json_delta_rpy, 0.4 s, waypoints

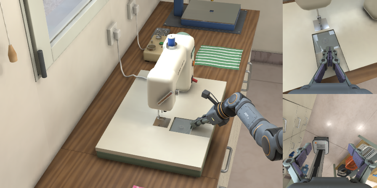R 640 -218 226, 0 0 -100, 0 -100 0, 106. L 685 349 20, 49 54 -68, 74 -67 0, 0. Camera -657 749 1150, 81 -12 -58, -17 -99 -4

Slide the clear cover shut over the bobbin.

{"right": {"position": {"x": 0.9, "y": 1.3, "z": -0.2}, "rotation": {"roll": -0.1, "pitch": 0.0, "yaw": 0.0}}, "left": {"position": {"x": 3.6, "y": 7.8, "z": -0.5}, "rotation": {"roll": 0.2, "pitch": -0.1, "yaw": 0.0}}}
